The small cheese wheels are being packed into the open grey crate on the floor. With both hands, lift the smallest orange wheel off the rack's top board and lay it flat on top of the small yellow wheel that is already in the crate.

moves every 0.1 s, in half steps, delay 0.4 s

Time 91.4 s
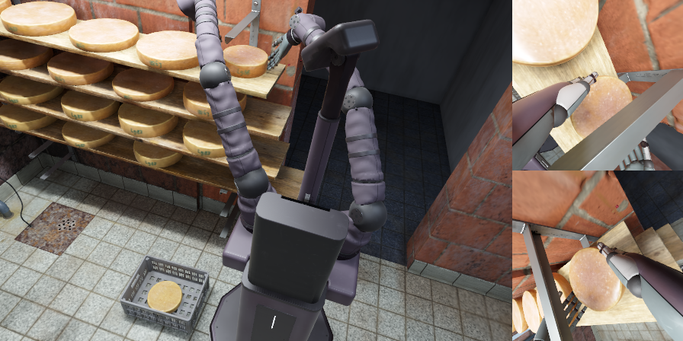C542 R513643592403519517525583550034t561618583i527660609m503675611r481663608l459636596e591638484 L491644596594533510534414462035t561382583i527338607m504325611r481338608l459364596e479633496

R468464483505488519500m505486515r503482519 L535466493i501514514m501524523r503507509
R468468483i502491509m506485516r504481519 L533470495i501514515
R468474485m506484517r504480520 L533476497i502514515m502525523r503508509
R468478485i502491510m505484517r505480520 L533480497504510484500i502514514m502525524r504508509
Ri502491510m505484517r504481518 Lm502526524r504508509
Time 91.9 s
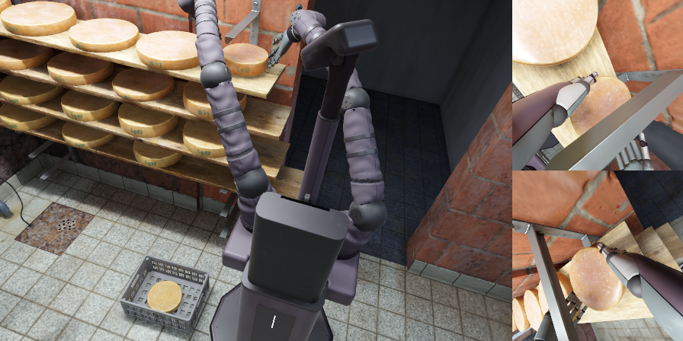C542 R513640592403519516525584549035t561618583i525661608m503675609r479665607l459636596e589640485 L491640596594532510534413463035t561382583i527339607m503325611r481338608l459364596e479634498

Rm505483518r504481518 Lm501526524r504508509
Rr504481518 Li501513513m501526523
Ri501492508m504483518r504480518 Li501513512m501527523r503507508
Rm504482518 Lr503506507
R462484480i501492507m503482519r504480518 L534488491m501527523
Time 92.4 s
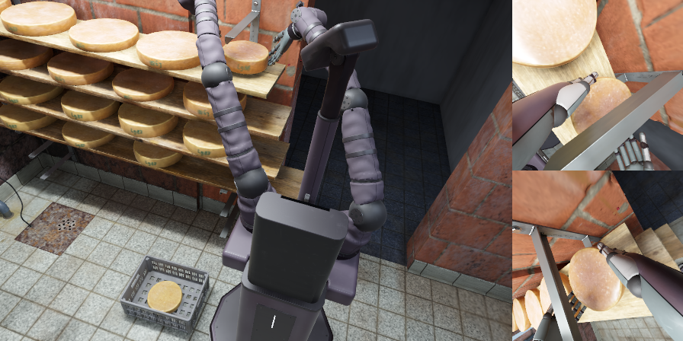C542 R513638592403519517525583549033t561618583i527660610m504674611r481663609l459636596e588640486 L490638596594533510534414463033t561382583i527341610m504328614r482339611l459364596e480635500

R457484476m503481520 L531486484
R451484465m503480520 L524486473i500511511m500527523r503505506
R444484456i500492507 L517484464503510480500
R437480447505484521500m503478520 L512484455503508480500i500511510r503505505
R432480438503482521500i500492508m503478520 L508484447505506482500i501511510r504508508
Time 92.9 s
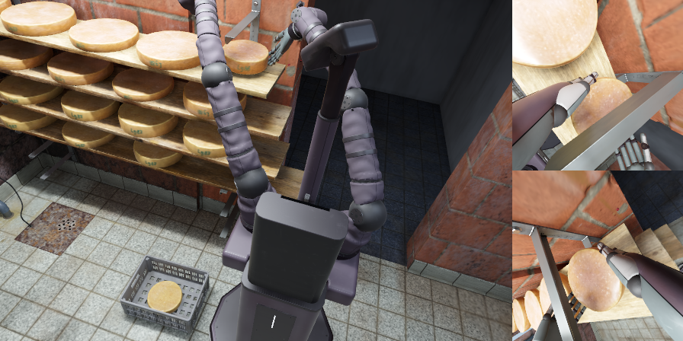C542 R513638592403520517526583549032t561618583i527658611m505673613r482661611l459636596e588640486 L490639596594533510535414463032t561382583i527342611m505329615r482340612l459364596e480635500

R423478428503480521500 L501484436505506482500m500528524
R417478419503480521500i499493507m502478520 L494482426505506482500r503504504
R412478411505480521500i499494506 L488482417505504482500
R407478402505478521500r504482516 L483480409504502484500
R404478395505476521500i499495506m502478521 L480480402504500484500m500529525
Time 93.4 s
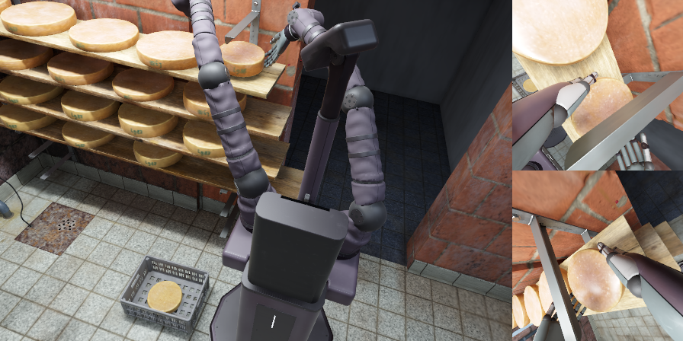C542 R509638585403520516525583549031t561618583i528656612m505672615r482660612l459636596e590636481 L485638589593533512536414464032t561382583i527342611m505329615r482340612l459364596e479631493

R402478393503474521500i499495505m502477521r504483516 L478480400504500484500m500530525r504505505
R402478393503474521500i499496504 L476484400504500484500i501511511
R402480393503472521500i500497503m503477521r505483516 L476486400504498484500
R402482391503470521500i500497504 L476488402506496485500i500510511r504504505
R404484391501470520500i500497504 L476490400506494485500
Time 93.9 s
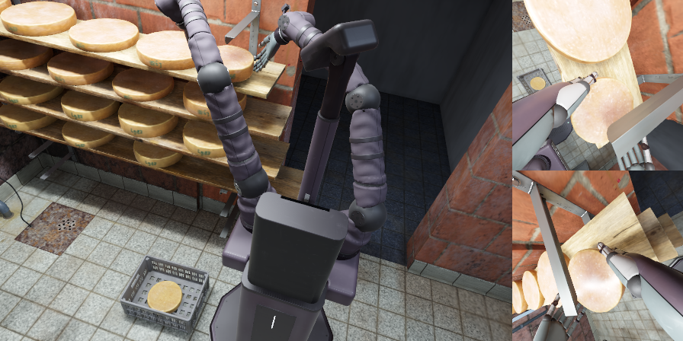C542 R497636569403520510522583551031t561618583i527657612m504672615r481660612l459636596e591629472 L474637571592534519539414466032t561382583i527341610m504328615r482339611l459364596e480624477

R404488393501468522500i500498503m503476521r505483515 L476496400506490487500
R404494393501464522500m503476522r506483515 L476502400506488487500i501510510e538486461
R406502398501462522500i500498502m503475522 L477510404506486487500i501509509r503505505
R407512400501460522500i500498502m503474523 L479520408506484489500
R411522404499460522500 L482532415506482489500
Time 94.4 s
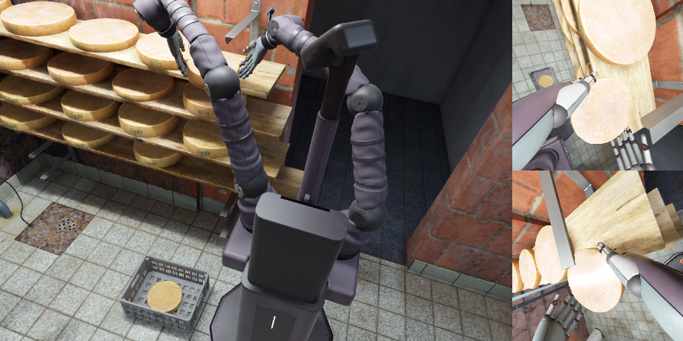C542 R484636551402521499517583552032t561618583i527658612m504672614r481661612l459636596e590625465 L462636550589536529544415471033t561382583i527341610m504328614r482338611l459364596e487619464

R412534409499458520500m503473523 L485544421506480489500i500510510
R417546415499458520500 L490556432507480491500
R420558422497460522500i500498501r506484515 L492568440507482491500
R426568427497462522500m503473524 L495580449507484491500
R429576429495462521500m503472524 L498588457507484491500r504505506
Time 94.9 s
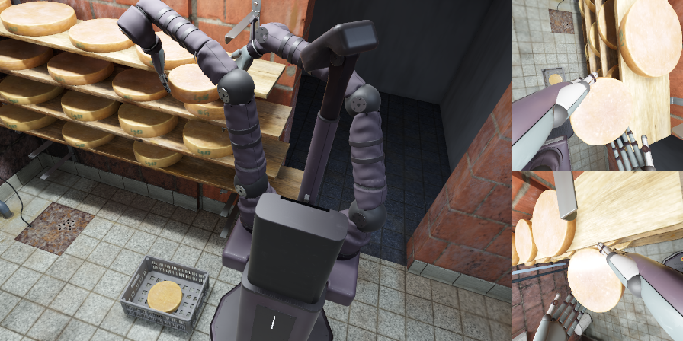C542 R471641534404520481507584554032t561618583i527659611m504673614r481661611l459636596e587625463 L450642531580539545551416480033t561382583i527340610m504328614r482338610l459364596e497616454

R433580434495464521500i499498503 L501592464507486491500
R436582436495468520500i499497504m503471525 L502594470507488491500
R440584439495470520500i499498503m503470525 L504598474507490491500r504506506e497500508
R440586439493472519500i500499502m503470526 L503598478507492491500r504506506
R442588437493474519500i500499501m503469526e482546558 L503600482507492491500i501511510
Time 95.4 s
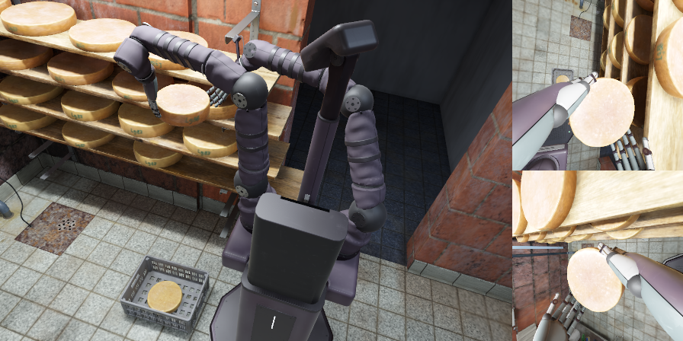C542 R461658524409521463497584555032t561618583i527659610m504673614r481661611l459636596e584628468 L442659517568542560557418492033t561382583i527340610m504328614r482338610l459364596e506616449

R442590437493474519500r507484515 L502600484507494491500
R444590437493476519500i499498502 L502602486507496491500
R446588438491478519500i499499501r507485515 L504602488507498491500i500511511r504506507
R446588438491480519500 L502604488507498491500i500512512
R447590436492480517500 L504602488509498493500
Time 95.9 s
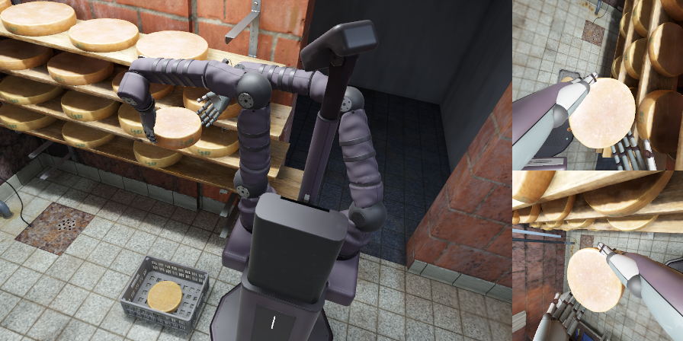C542 R454679518414521453490583554032t561618583i527659611m504672614r481661611l459636596e580633474 L436681510559545568560420501033t561382583i527341610m504328615r482339610l459364596e508615449

R447590436492482517500m503469526r507484514 L503602490509500493500
R447592434492482517500 L501602490509500493500
R447592434 L501604492507502491500
R447592434490484517500r506485514 L501604492507502491500
R447592434490484517500 L501604492507504491500
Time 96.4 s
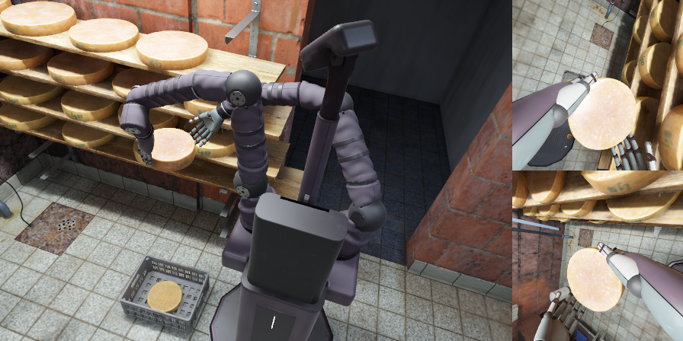C542 R448700513418521447486583554032t561618583i527659610m504673614r482661611l459636596e575640480 L431703504552547571561421508032t561382583i527341610m504329615r482338611l459364596e502616452

R449592434i499500500 L501604492507504493500
R449592432 L501604492r503507507
R449592432 L501602494509506493500
R447592430 L501602494509506493500
R447592430i500500501 L499602494509506493500i500512512
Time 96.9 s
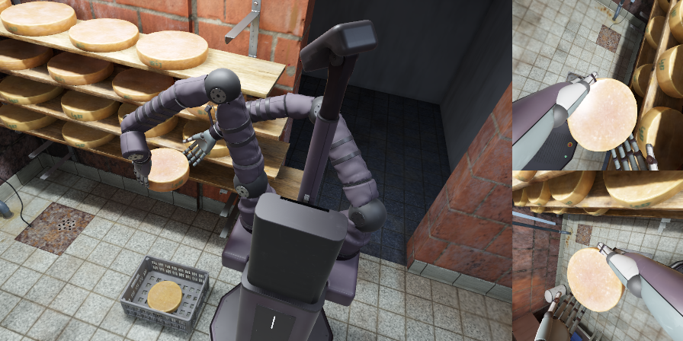C542 R442725506419521444485583553032t561618583i527659610m504673614r482661611l459636596e566651485 L425728497547550573562423512032t561382583i527341610m504329616r482339611l459364596e485620460

R449590430 L501600494507506493500e395572542
R451584430 L501594496e402574532
R455572433490490517500i500499500r506485514 L504584499509508493500r504506506
R457562435i500497503 L506574503
R460552440i501500499 L507564507
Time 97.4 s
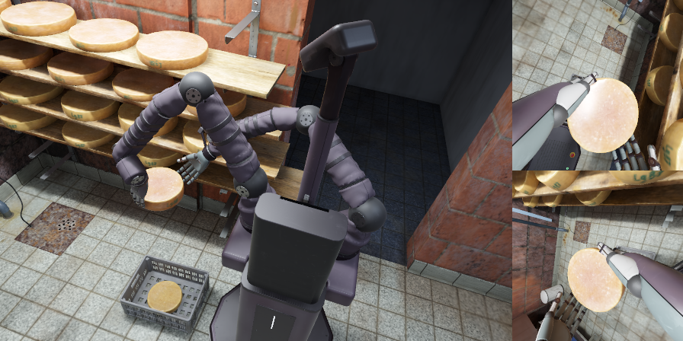C542 R436744500420521444484583553033t561618583i527660610m504673614r482661611l459636596e559660487 L421748492545552572564424515032t561382583i527341610m504329616r482339611l459364596e469628468

R462544442 L509554509511510492500i501512513r504506507
R465532447490490515500i500501497 L512542514
R467522449i500501497 L516532516511510492500
R470512453i500501496 L519520521r504505506
hold
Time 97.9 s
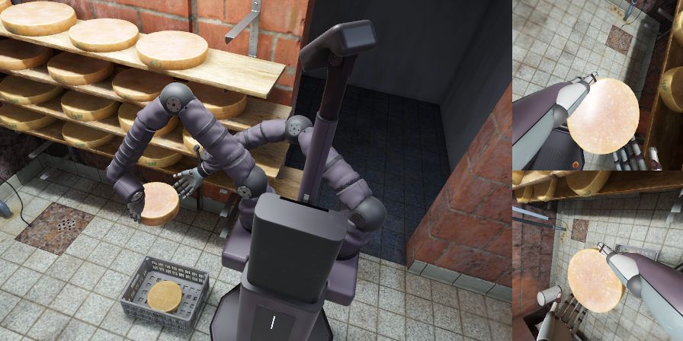C542 R431762495419521445485583554032t561618583i527658612m505672614r482661611l459636596e550672488 L416767486544554571565425516032t561382583i527340609m504329616r482339611l459364596e452642472

Ri500501495 L523502525
Ri500501498 Lm501529523r503505505
Ri500500501m502469526 Li500513513r503504505
Ri500501502
Ri500499503 Lm501528523
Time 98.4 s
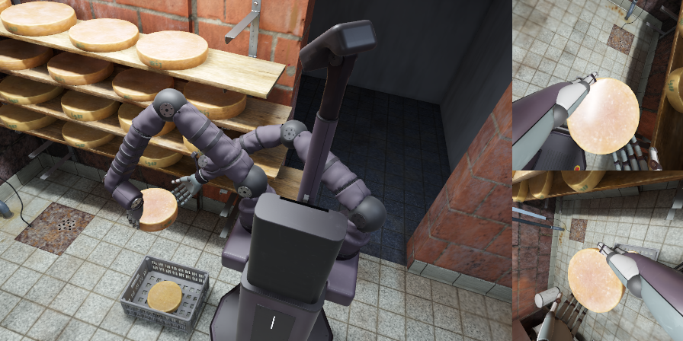C542 R430767493419522446486583554032t561618583i527659609m505672614r482661611l459636596e548675487 L415772485544555571565426516032t561382583i527340610m504329616r482339611l459364596e449646473

R477492462i500499502r505485515 L525500526r503504504
R477500462e515564535 L525508526i500513512e490526503
R477510462e515574535 L525520526r503503503e490536503
R479522463e515584535 L525530526i500512511m501527522r503504503e489548505
R479530463e514592532 L524538528e489556505
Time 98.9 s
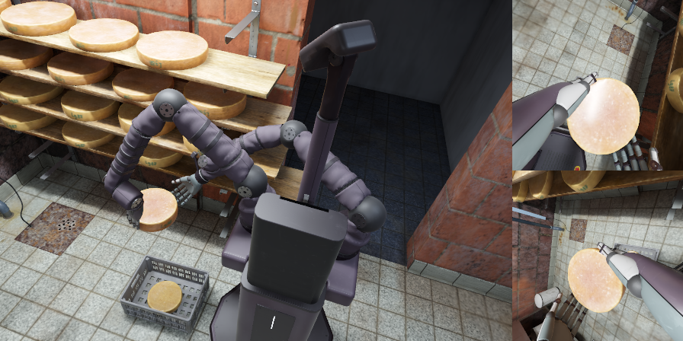C542 R430767493419522446486583554033t561618583i527660610m505672614r482661611l459636596e548675486 L415772485544555571565426517032t561382583i527340610m504330617r482339612l459364596e448646473

R479540463e512602532 L524548528e487566506
R477550462e512610532 L522558527r503505504e483574506
R477552462e512612532 L525560526r502504504e483576506
R477550462m502469526e512610532 L525558526m501527522r502503504e485574504
R477544462e512606530 L525554526m501526522r502502503e487572504
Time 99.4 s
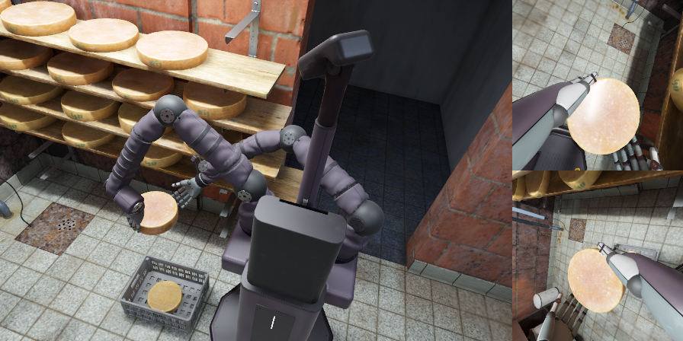C542 R430773493419522446486583554032t561618583i527660610m504673614r482662611l459636596e548681487 L415778485544555571565426517032t561382583i527341610m504330617r482339611l459364596e448651472

R477540462e512604530 L525552526r502503504e489570505
R477544462r506485514e512606530 L525554526r502505505e487572504
R479544463e512606530 L525554526i501512512e487572504
R479542465e514604530 L525552526e489568505
R477540464r506484514e514604530 L524550528r502506506e489568505
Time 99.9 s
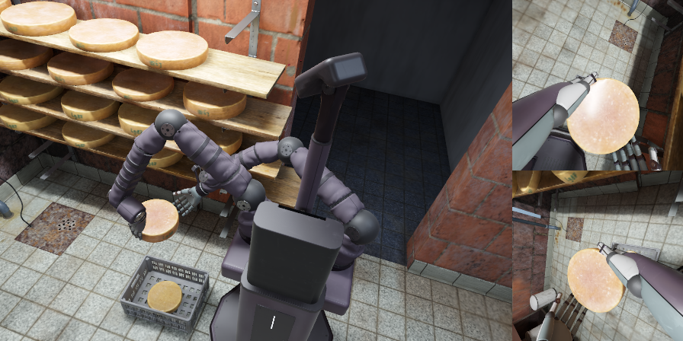C542 R430788493419522446486583554032t561618583i527660610m504672614r482662611l459636596e548696487 L415792485544555571565426517032t561382583i527340609m504329616r482339611l459364596e448666473

R477542464e512604530 L524552528r502504506e489568505
R477540462e512602530 L525550526e489568505
R477542462r506484515e512602530 L525552526r501505506e489570505
R477542462e512604530 L523552525i501513513r501506506e489570505
R479544463r506484516e512606530 L524554528r501507507e489570505
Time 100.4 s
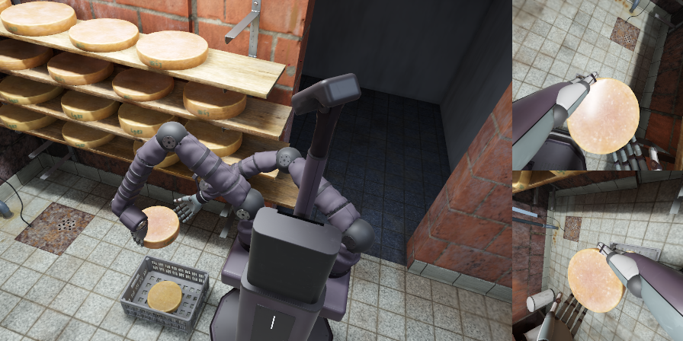C542 R430798493419521446486583554032t561618583i527660610m504672614r482661611l459636596e548705487 L415803485544555571565426517032t561382583i527340609m504329616r482339611l459364596e447675472

R479544463e512604530 L524554528m502527523r501505505e489570505
R479542463r506484515e512604530 L525552526e489570505
R477542462r506484515e512604530 L525550526e489568505
R477540462e512602530 L525550526e489568505
R477540462e512602530 L525550526e489568505
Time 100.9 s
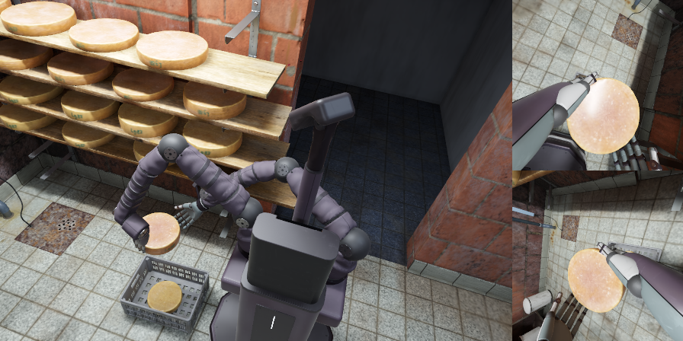C542 R430812493419521446486583554032t561618583i527660610m504672614r482661611l459636596e548720487 L415817485544555571565426517032t561382583i527340610m504329616r482339611l459364596e447690473

R477540464e512602530 L525552526i501513513e489568505
R477540464e512602530 L525550526e489568505
R477540464e514602530 L524550528e489566505
R477540462e514602530 L522548527e489566505
R477538462e514600530 L522548527m502527522e491566505
